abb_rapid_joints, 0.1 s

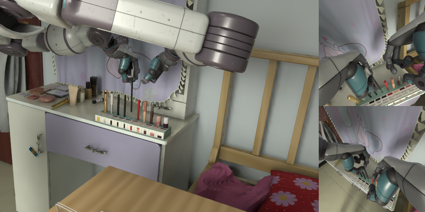R joints 86 69 -76 113 97 -50 26, 599 -218 211, -39 42 -82, 90 39 -22, 8, tips 24 38 134, 26 78 135, 9 54 93. L joints 80 22 -76 115 24 -92 91, 638 -131 192, 6 -21 -98, -99 -10 -5, 0, tips 24 -45 133, 28 -67 135, 9 -56 79. Torso joints 488. Base. Camera -440 -879 551, 82 46 -33, 51 -86 8
T_ROB_R: MoveAbsJ [85.6,69.2,-75.7,112.9,96.9,-50.4,26.4], vmax, fine, tool0;
T_ROB_R: g_MoveTo 7.8;
T_ROB_R: Set_thumb [24.2,37.9,133.7];
T_ROB_R: Set_index [26.3,78.1,135.2];
T_ROB_R: Set_middle [8.8,54.0,92.8];
T_ROB_L: MoveAbsJ [80.3,21.8,-75.7,115.5,23.8,-91.7,90.8], vmax, fine, tool0;
T_ROB_L: g_MoveTo 0.0;
T_ROB_L: Set_thumb [23.8,-45.1,132.5];
T_ROB_L: Set_index [27.6,-66.7,135.0];
T_ROB_L: Set_middle [8.9,-55.9,79.1];
Set_torso [488.3];
Set_base [0.0,0.0,0.0];

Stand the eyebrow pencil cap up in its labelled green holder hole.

T_ROB_R: MoveAbsJ [85.7,75.9,-74.8,117.8,93.3,-50.6,28.5], vmax, fine, tool0;
T_ROB_R: g_MoveTo 8.3;
T_ROB_R: Set_thumb [24.3,38.0,133.7];
T_ROB_R: Set_index [26.4,77.5,135.2];
T_ROB_R: Set_middle [8.8,54.1,92.1];
T_ROB_L: MoveAbsJ [80.2,20.3,-76.6,113.7,23.7,-93.3,90.3], vmax, fine, tool0;
T_ROB_L: Set_thumb [25.1,-52.8,128.7];
T_ROB_L: Set_index [29.3,-59.2,130.8];
T_ROB_L: Set_middle [8.9,-55.1,79.7];
